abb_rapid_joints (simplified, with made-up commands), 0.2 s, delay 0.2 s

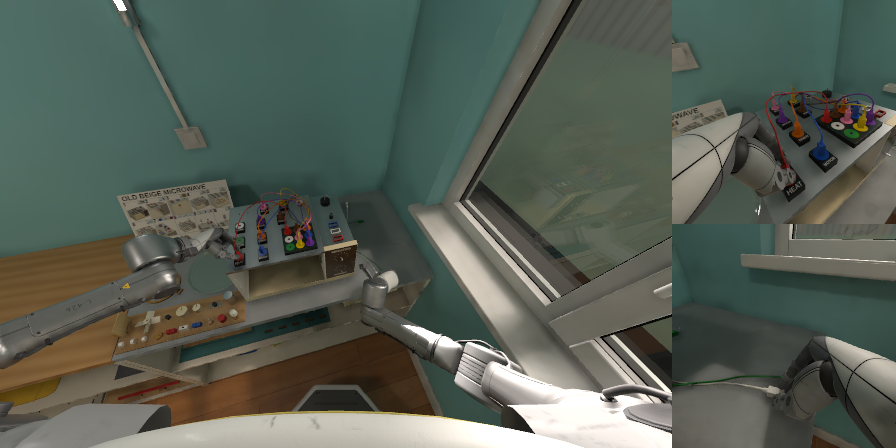R joints 16 16 -57 67 -26 -68 151, 591 -181 776, 47 18 -86, 35 -94 0, 0, tips 17 40 134, 18 62 135, 7 48 71, -10 44 62. L joints 6 71 -38 121 35 -31 68, 530 318 1039, 4 -47 -88, -100 0 -4, 0, tips 17 -40 134, 17 -62 135, 7 -48 68, -11 -46 60. Torso joints 939. Base. Head 0 49. Camera 133 3 1635, 66 0 -75, 0 -100 0
T_ROB_R: MoveAbsJ [16.2,16.4,-56.8,67.0,-25.8,-68.5,150.8], v10, fine, tool0;
T_ROB_R: g_MoveTo 0.0;
T_ROB_R: Set_thumb [16.8,39.7,133.8];
T_ROB_R: Set_index [17.8,62.5,134.7];
T_ROB_R: Set_middle [7.0,47.6,70.5];
T_ROB_R: Set_ring [-10.3,44.3,62.3];
T_ROB_L: MoveAbsJ [6.4,70.8,-38.1,121.3,35.1,-30.7,68.1], v10, fine, tool0;
T_ROB_L: g_MoveTo 0.0;
T_ROB_L: Set_thumb [16.8,-40.1,134.0];
T_ROB_L: Set_index [17.2,-61.9,135.0];
T_ROB_L: Set_middle [7.0,-48.4,67.9];
T_ROB_L: Set_ring [-10.8,-46.3,60.0];
Set_torso [939.5];
Set_base [0.0,0.0,0.0];
Set_head [0.0,48.7];

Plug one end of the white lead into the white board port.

T_ROB_R: MoveAbsJ [13.7,21.5,-56.6,80.8,-26.7,-73.2,147.8], v300, fine, tool0;
T_ROB_R: g_MoveTo 0.1;
T_ROB_R: Set_thumb [16.8,46.1,131.9];
T_ROB_R: Set_index [17.8,56.5,132.7];
T_ROB_R: Set_middle [7.0,48.7,68.1];
T_ROB_R: Set_ring [-11.2,45.9,60.4];
T_ROB_L: MoveAbsJ [6.3,70.7,-38.2,121.1,35.0,-30.4,68.0], v10, fine, tool0;
T_ROB_L: g_MoveTo 23.2;
T_ROB_L: Set_thumb [13.5,-22.0,134.0];
T_ROB_L: Set_index [15.8,-78.8,135.1];
T_ROB_L: Set_middle [7.0,-47.4,79.4];
T_ROB_L: Set_ring [-10.8,-44.3,69.7];
Set_torso [940.5];
Set_head [-0.1,48.7];
